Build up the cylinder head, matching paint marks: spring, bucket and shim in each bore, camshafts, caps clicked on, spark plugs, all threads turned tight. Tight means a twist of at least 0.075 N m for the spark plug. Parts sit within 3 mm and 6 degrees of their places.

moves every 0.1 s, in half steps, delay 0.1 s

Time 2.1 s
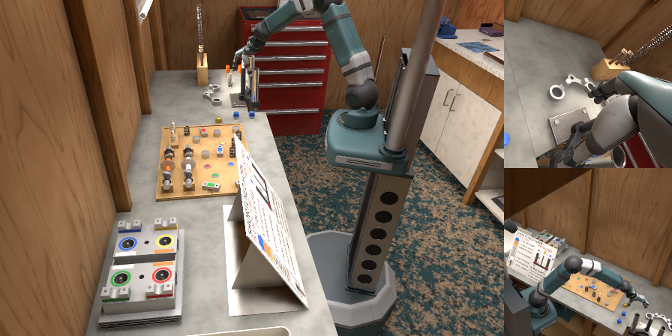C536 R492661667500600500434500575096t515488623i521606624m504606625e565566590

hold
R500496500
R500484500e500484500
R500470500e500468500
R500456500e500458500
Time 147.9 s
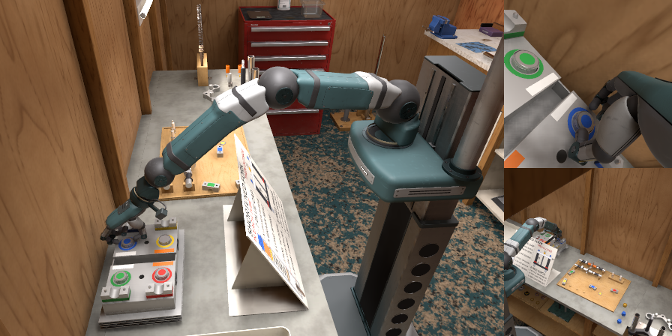C536 R419691428500600500403500475020t517522607i517572608m506544574e517589457

R502452504t500498500i500502500
R509434519500502500500
R519430543500506500500
R533442580500512498500
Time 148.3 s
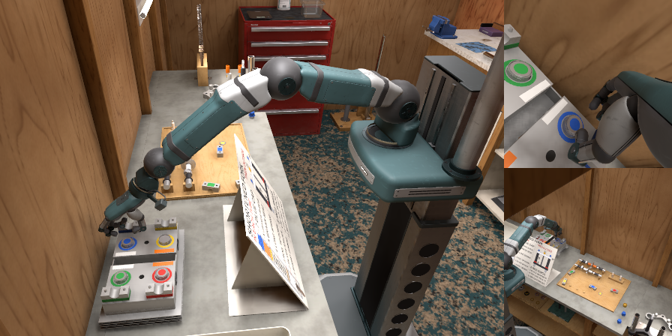C536 R420680431499600500403499476023t517521607i517573608m506544574e520577460

R541458613500516498500
R546476629500520500500
R546490635500520500500
R546500637500522498500
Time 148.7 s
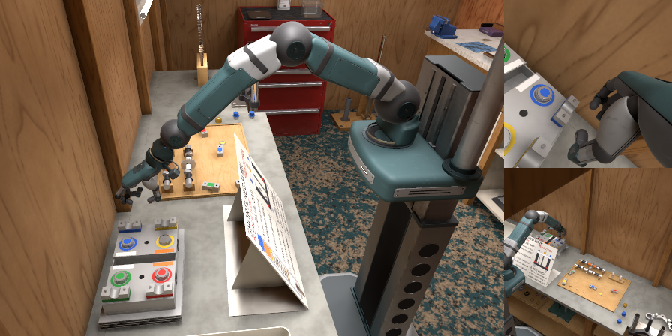C536 R429672454499600500401499488023t517520607i517574608m506544574e525562471

R544504639500522498500
R544508639500524498500
R544512639500524498500
R544514639500524500500
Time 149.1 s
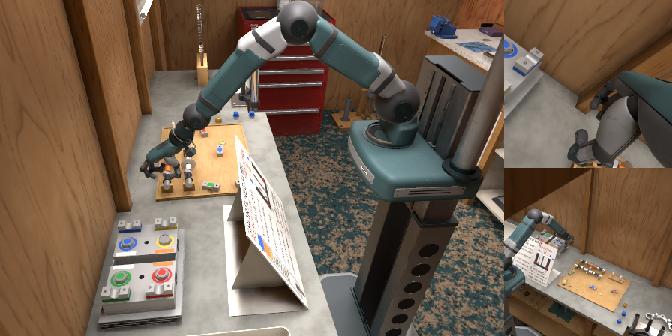C536 R438673483500600499400500506023t517520607i517574608m506544574e529557483

R544516639502524500500
R544520639500524500500
R544522639500526498500
R544524637500526498500
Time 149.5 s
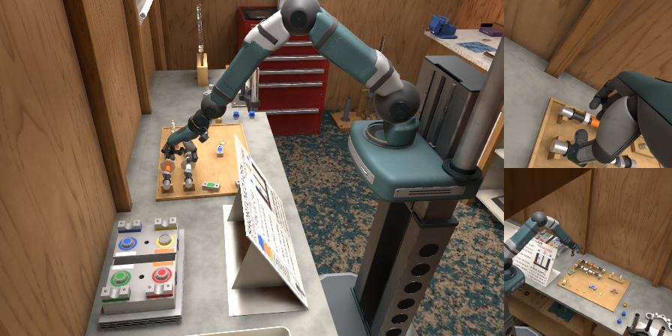C536 R447677511500600500403500524023t517520607i517574608m506544574e531557496

R546526637500526500500
R546526637502526500500
R546528637502526500500
R546532637502524500500
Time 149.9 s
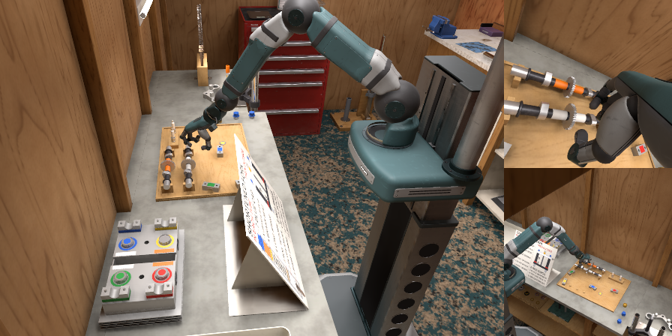C536 R457682539500600500409500542023t517520607i517574608m506544574e534561510

R546532635502524500500
R546534633500524500500
R548538631500524500500
R547542623500522500500
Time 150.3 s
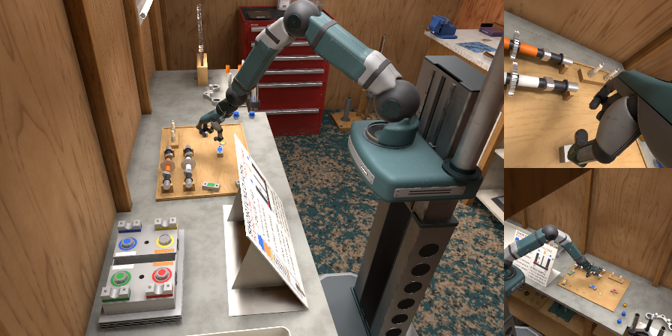C536 R466690567500600499419500558023t517520607i517574608m506544574e536569524

R545540611502520500500
R537534584502514500500
R527526558502510500500
R514514531
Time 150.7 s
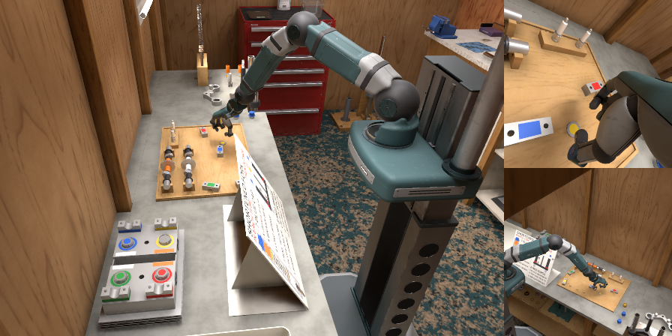C536 R474698588500600499427501568023t517520607i517574608m506544574e539578533

hold
hold
hold
R494516494
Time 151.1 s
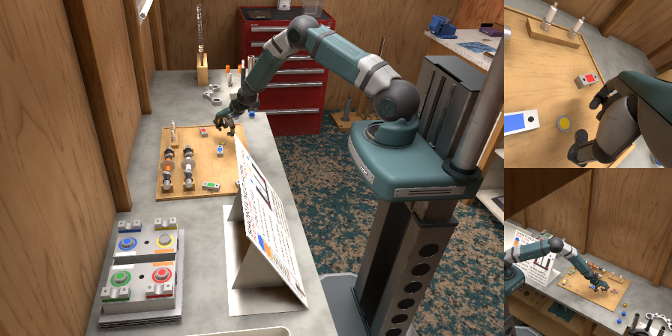C536 R475699590500600500428500569023t517520607i517574608m506544574e540579534

R489536489500498500500
R489544489
R493542492500498500500
R496538494
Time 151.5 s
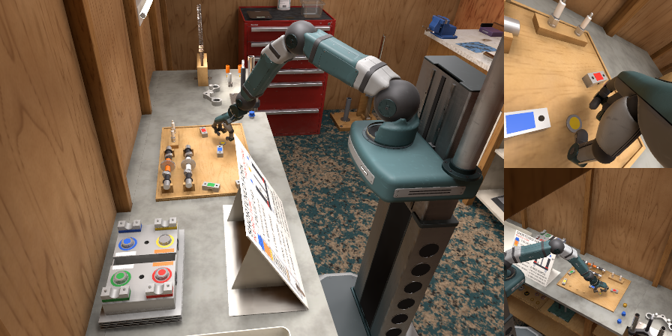C536 R473706589500600500427500568023t517520607i517574608m506544574e537585535

R498530498
R500516500
hold
Rt500506499i500495500
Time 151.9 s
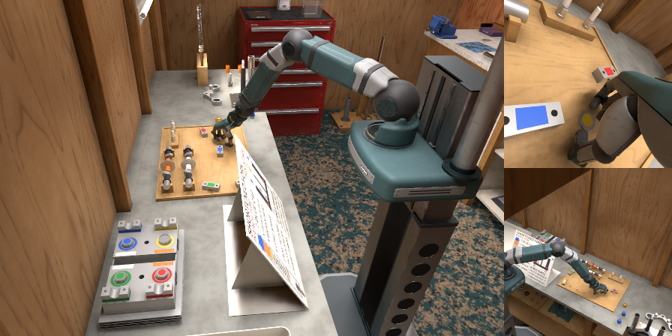C536 R473711588500600500426500568023t517520607i517573607m506544574e537589535

hold
hold
Rt501502500i501496500
Ri501496501
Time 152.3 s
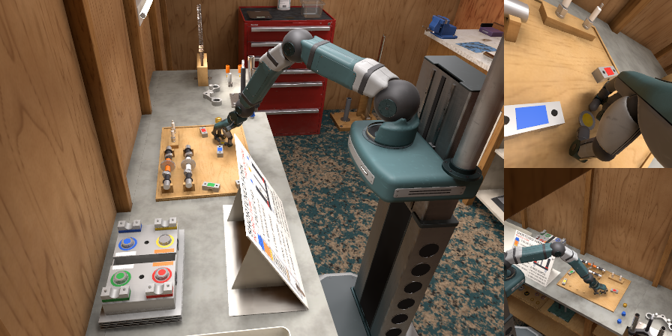C536 R473711588500600500427500568015t517526606i517569607m506544574e537589535

Rt500501501i500496501
Rt500502501i500496501
Rt500502500i500498500
Rt500501499
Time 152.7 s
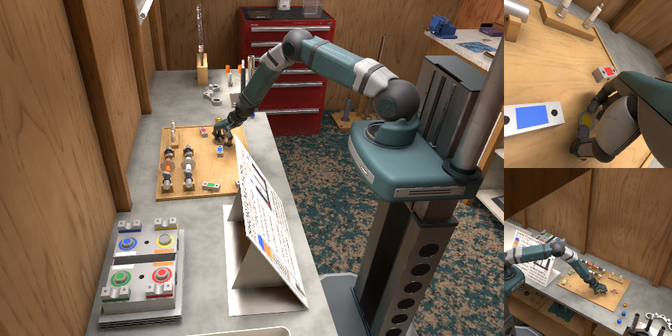C536 R473711588500600500427500568013t517527607i518565608m506544574e537589535

Rt500503498i500496498m500500497
Rt501504498i501495498
Rt500504498m500500497
Rt500505498i501494498m500500497
Rm500500497
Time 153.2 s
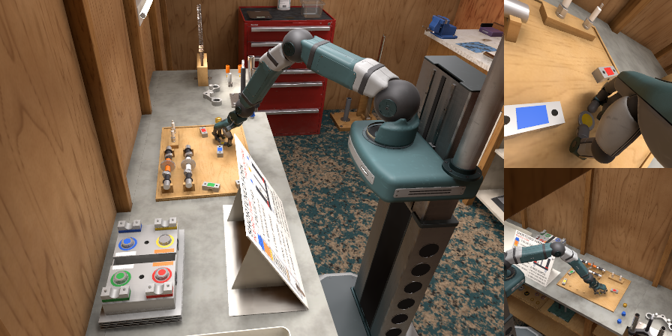C536 R473711588500600500427500568013t518527607i518565608m506544571e537589535

Rm500500497
hold
Rm500500497
R500500500
R500488500
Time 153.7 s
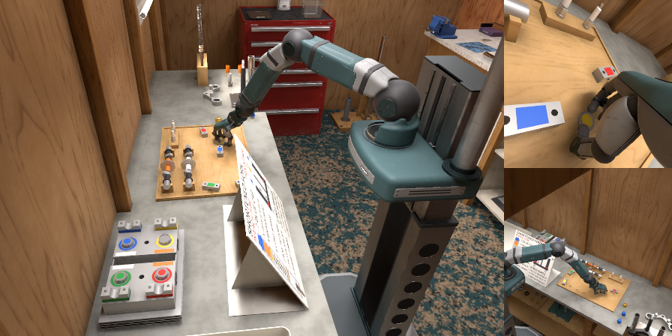C536 R473711588500600500427500568013t518527607i518565608m506544566e537588535

R500472498m500500497
R497454488500498500500
R492444471500494500500
R480442439500488500500
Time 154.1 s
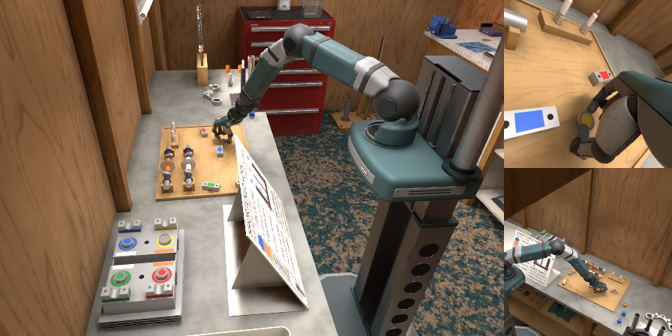C536 R472702585500600500425500566012t518527607i517565608m506544563e537581532

R468444408500484500500
R463444388500480500500
R461444379500478500500
R460444375498478500500
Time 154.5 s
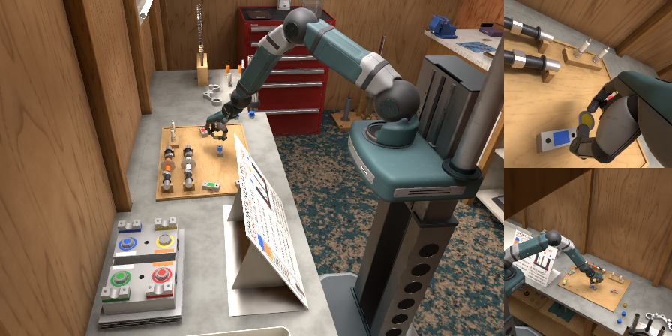C536 R466692567500600501418499557012t518527607i517565608m506544563e535567521

R460446373498478500500
R460450371498476500500
R462452369498476500500
R462456367498476500500
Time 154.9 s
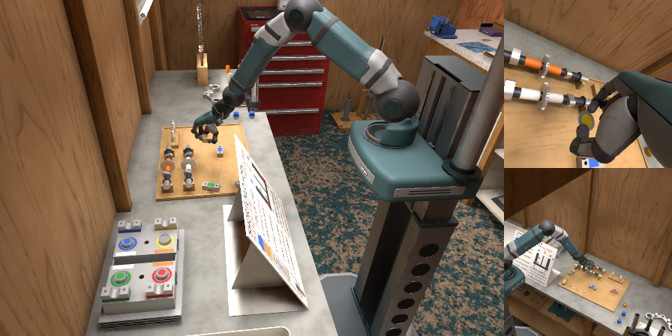C536 R458680541500600501409499542012t518527607i517565608m506544563e535557507

R464458366500474500500
R466464364500474498500
R466468364498474500500
R468476362498474500500
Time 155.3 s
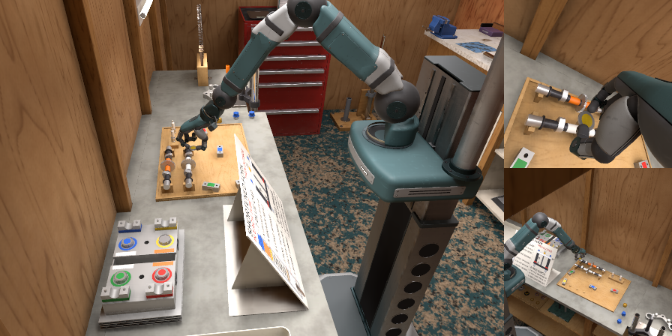C536 R451672513500600500403500525012t518527607i517565608m506544563e535551493

R473484358498474500500
R477492358500474500500
R479500356500474500500
R483510357498474500500
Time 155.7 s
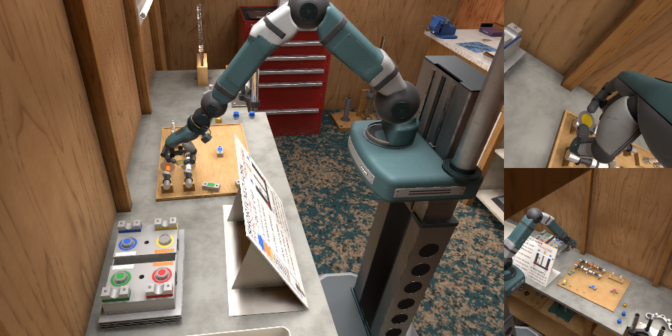C536 R446669484500600501400500505012t518527607i517565608m506544563e533551481

R487520357498476500500
R493530359500476500500
R496540364500476500500
R502548374500478500500
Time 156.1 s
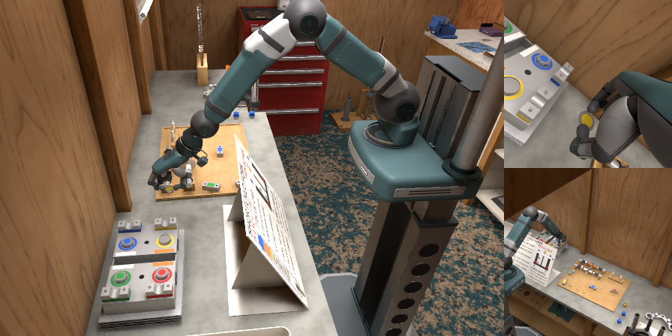C536 R443674455501600500401501487012t518527607i517565608m506544563e529557468

R505550386498480502500
R505542412498486502500
R506530438498490500500
R504516466
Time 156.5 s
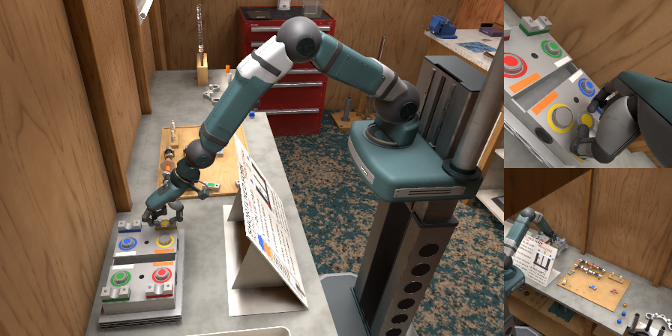C536 R444683434500600500403500474012t518527607i517565608m506544563e526565459

hold
hold
hold
R500506500
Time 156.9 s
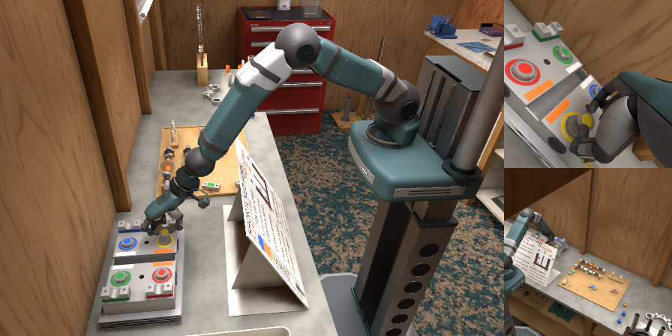C536 R444685431500600500404500473012t518527607i517565608m506544563e526565458

R498512502
R498516502
R498518502
R498518500
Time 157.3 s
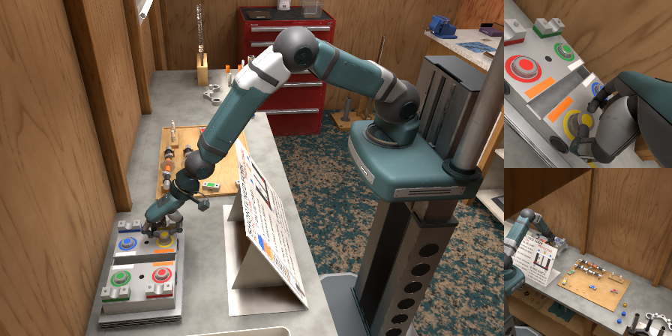C536 R444688431500600500404500473012t518527607i517565608m506544563e525568458

R498520500t499504498i501495498m500501500
R500514500t499501499i500498499
Rt500499500i500501500m500499500
Rt500496501i500503500m500499500
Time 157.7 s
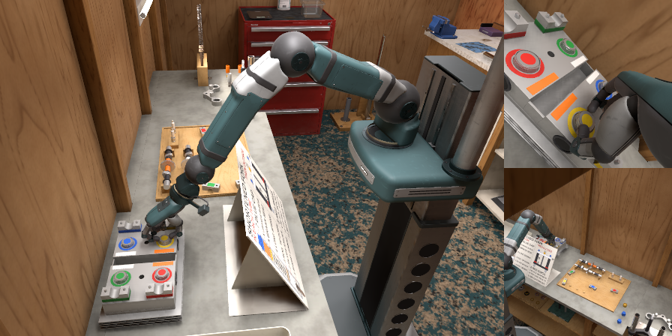C536 R444691431500600500404500473013t517527607i517566608m506545563e524570458

Rt500494500i500506500
R500500502t500495501i499505500
Rt500497500
Rt500500499m500500505
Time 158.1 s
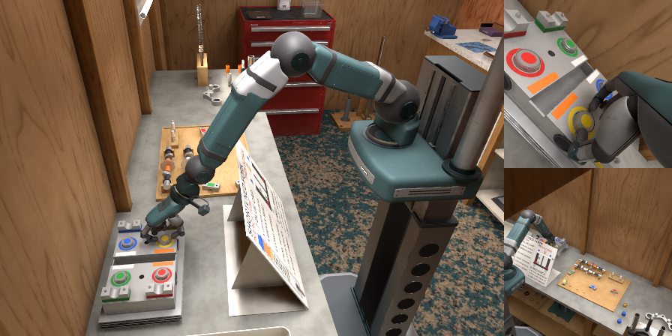C536 R444691431500600500404500473021t517521607i517571608m506544563e524570458

Rm500500506
Rm500501507
Rm500500506
Rm500500505
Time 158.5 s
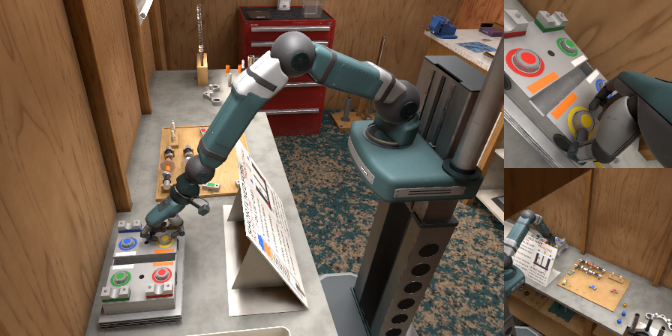C536 R444691431500600500404500473020t517522606i517571608m506544571e524570458

Rt499500500
R500496500
R500478500m500500501
R500458500
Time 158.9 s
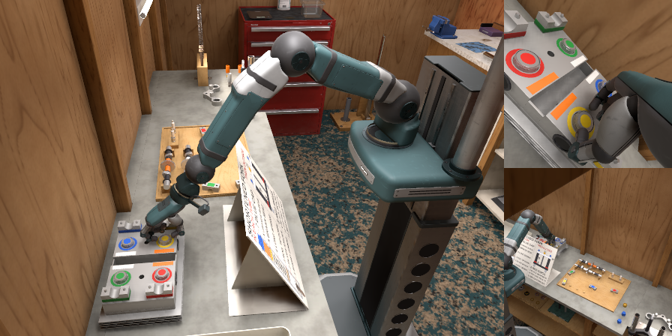C536 R444689431500600500404500473020t517522606i517571608m506544574e525568458

R500448500
R500450500
R500470500
hold
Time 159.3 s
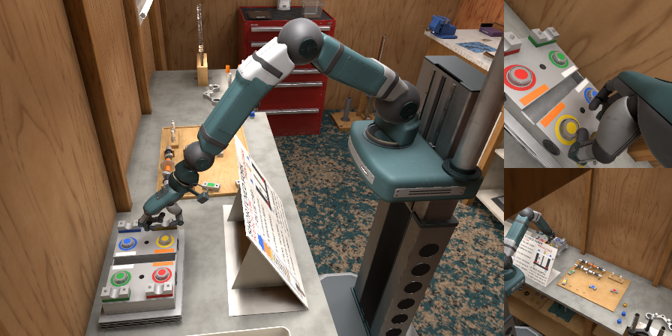C536 R444679431500600500404500473020t516522606i517571608m506544574e528562459

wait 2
Rt500500502i500501502m500500501
Rt501495509i500508511m499501512
Rt501484516i502521516m498513533
Rt501473515i503529513m499543547
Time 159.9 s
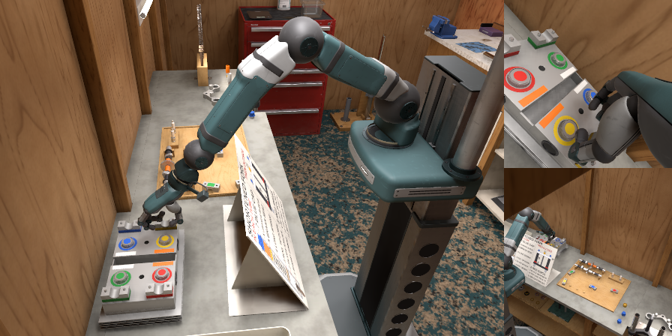C536 R444679431500600500404500473026t517519612i516577616m506544582e528562459

Rt501472508i505524505m501557537
Rt499483501i506512500m502548516
Rt498493499
Rt497497499m501510499
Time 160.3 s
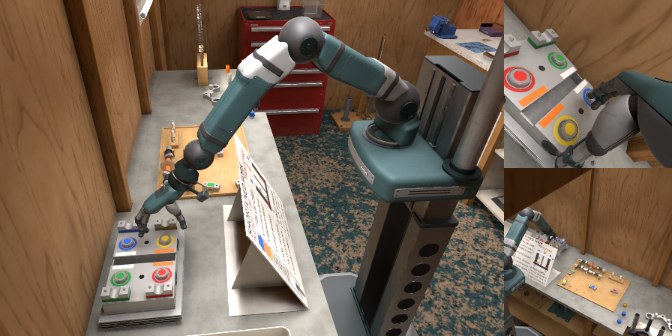C536 R444679431500600500404500473096t517490624i522605624m506600626e528562459

hold
Rm500502500
Rt500499500
hold
hold
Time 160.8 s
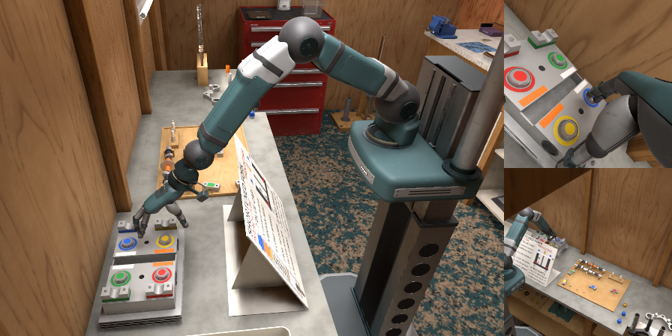C536 R444679431500600500404500473096t515488623i524605624m507606625e528562459

R501490522502502502500t500513502i500488501m500488500
R499480548502504502500t500512502
R497468578504508500500t500512501i500488500m500489500
R496462600504512500500t500510500i500490500m500488500
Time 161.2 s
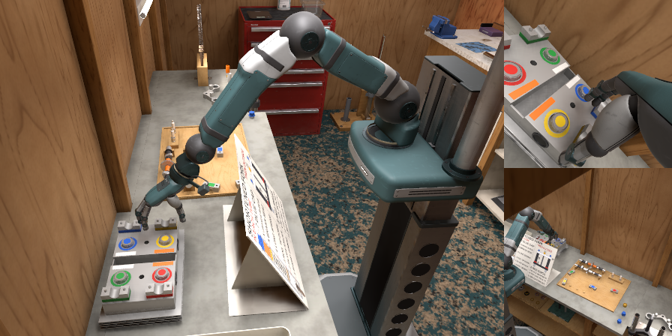C536 R443676440499600501403500476079t515500625i524593626m506595626e529558463

R497468620504514500500t500509500i500489500m500488500
R496478632506516500500t500509500i500489500m500488500
R496492636506516500500t500509500i500489500m500488500
R498506638506516500500t500508500i500489500m500488500
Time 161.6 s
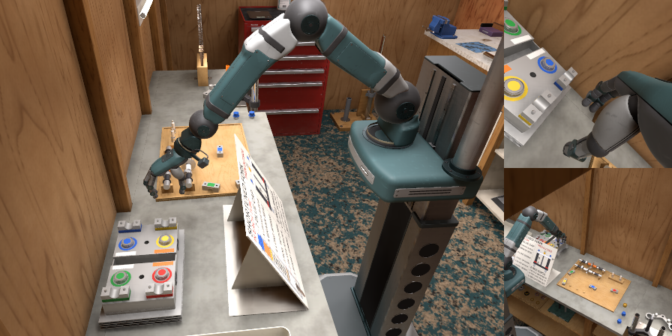C536 R443671467499600505401500487053t515511625i524579626m506580626e531554475

R498518638508516500500t500508500i500495500m500494500
R498526636508516500500t500509500i500496500m500496500
R500532636508516500500t500502499i500496499m500497499
R504534634506516500500t500503500i500498500m500498500
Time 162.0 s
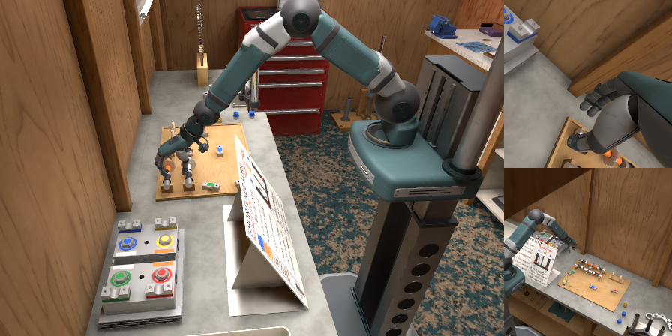C536 R442676495500600510400500499037t515520625i524572625m506572625e529557487

R506534635506516500500t500503499i500498499m500498499
R506534633508514500500t500508499i500497500m500497500
R508530627506514500500t500502500i500501500m500501500
R509524615506512500500m500501500
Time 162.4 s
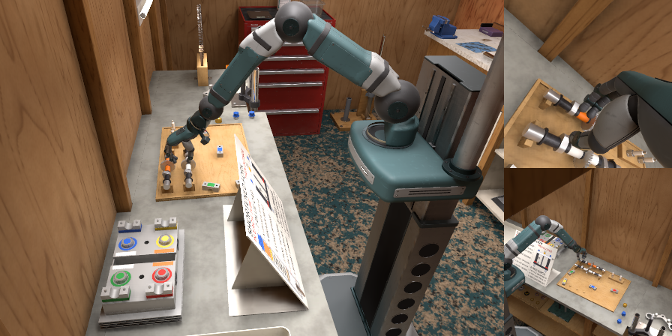C536 R443683523501599514401500510029t515525624i524569625m506570625e527564499

R508518591504510500500m500502500
R506512564502508500500
R504506534502504500500t500499500
hold
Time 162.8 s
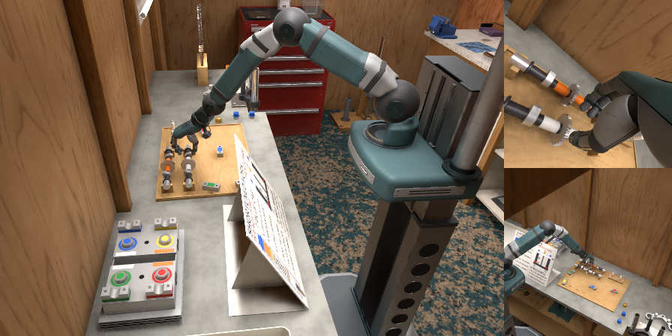C536 R445686537502599516401500516033t515523625i524571625m506571625e527568506

hold
hold
R501516490500498500500
R501534480502496500500
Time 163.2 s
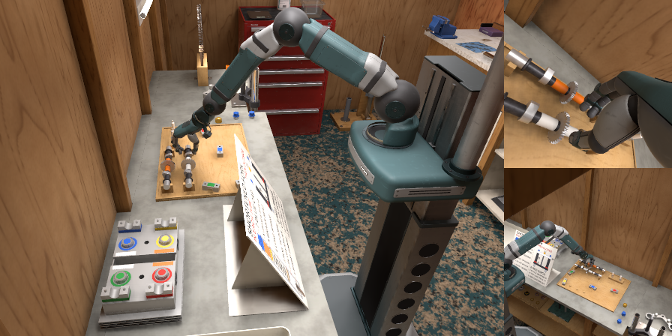C536 R445688535502599516401500515034t515522625i524571625m506571625e527568506

R501544482502494498500
R501540488
R500534496
R502530502
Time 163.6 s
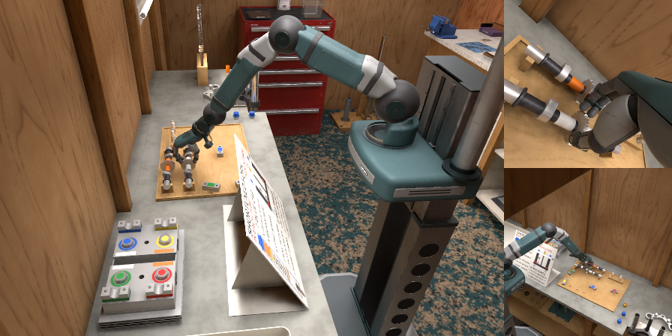C536 R445695534502598517401500513035t515522625i524571625m506573625e524574506

R504532504500502500500m500498500
R502530502
R500528504m500497500
R502526506
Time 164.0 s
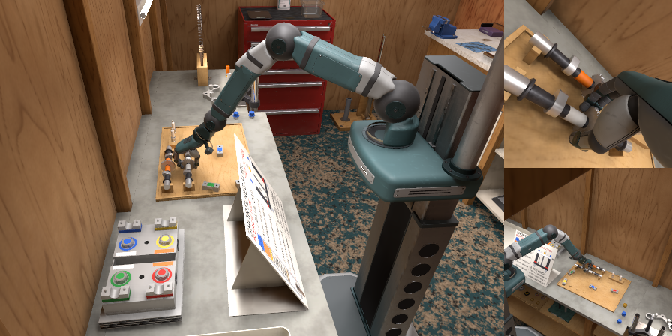C536 R445701534502599517401500513034t515522624i524571625m506572625e523579507

R502516504
hold
hold
Rt500505500i500496501m500494500
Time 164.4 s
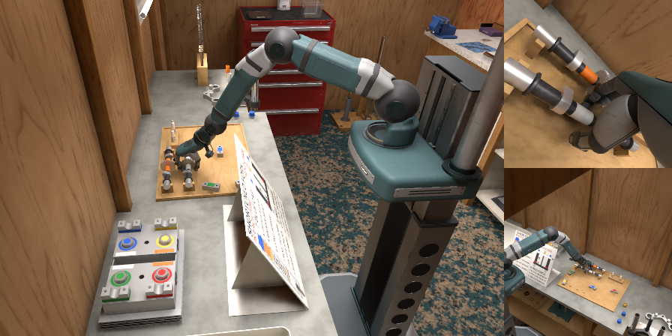C536 R445703535502598517401500514033t515523624i524570625m506570625e522580507

Ri500496500m500495500
Rt500505500i500495500m500494500
Rt500505500i500494500m501494499
Rt500505500m501494499
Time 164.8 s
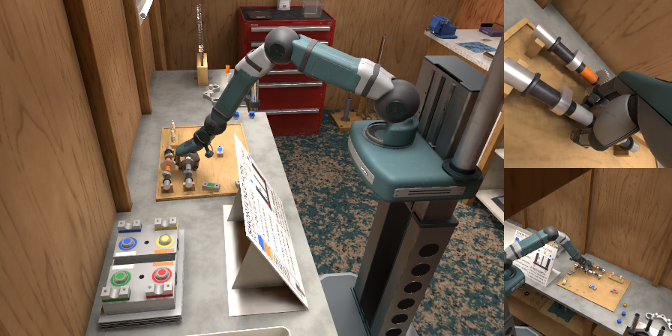C536 R445703535502598517401500514022t515528625i524565626m506566626e522580507

Rt500504500i500494500m500493499
Rt500505500i499493500
Rt499505500i499493500m500493500
R500500500t499505499i500493499m500494499
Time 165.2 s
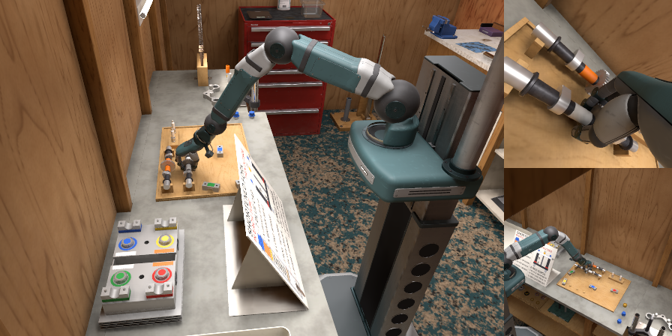C536 R445703535502599517401500514011t516533625i524557626m506561626e522580507

Rt499506499i500493499m500493499
Rt499506500i500497500m500497499
Rt498505500i499500500
Rt498504499i499496499m500495498
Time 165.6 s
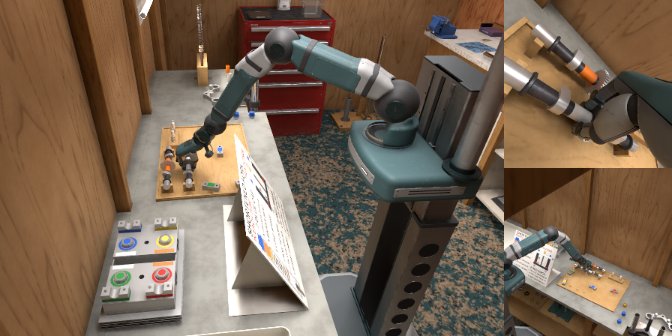C536 R445703535502599517401500514006t517536625i524555626m506560627e522580507

Rt499511495i498492497m500491496
Rt500518492i497488495m499487494
Rt500521491i497488495m499487494
Rt499519492
Rm500490495
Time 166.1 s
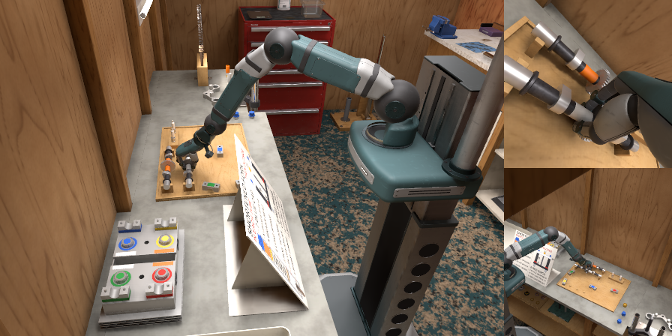C536 R445704535503599517401500514000t518538623i524552625m506556625e522581507

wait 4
R500494500
R500492500
hold
R502494500
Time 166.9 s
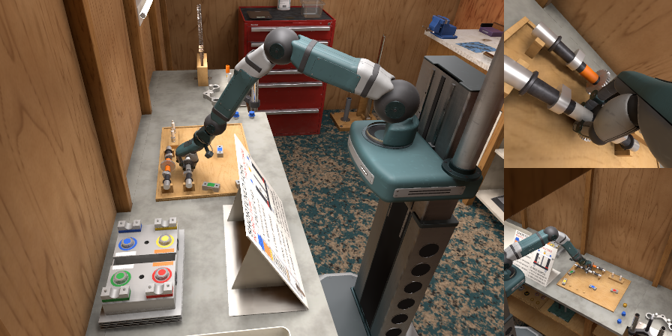C536 R445704535503599517401500514000t518538623i524552625m506556625e522580507

Rt498518493
R500492500
R500480500
R500466500
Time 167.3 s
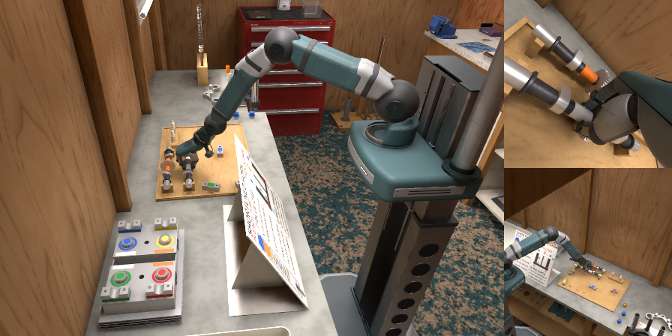C536 R445703535503599517401500514001t518538623i524552625m506556625e522579507

R502456500
R502450500
R504444504500502500500
R509436513498504500500
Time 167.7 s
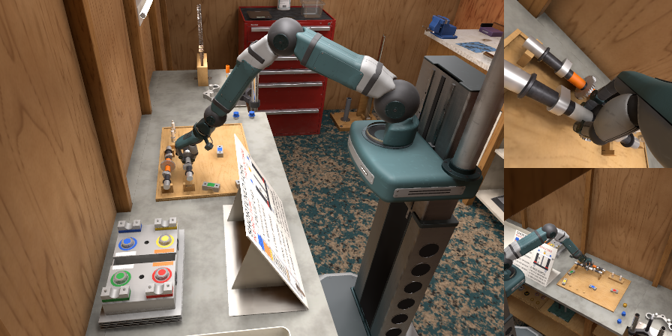C536 R445693535502599517401500514000t517538623i524552625m506556625e525572506

R526424536496512502500
R542414561494520502500
R555410580494526504500
R561408590492530504500
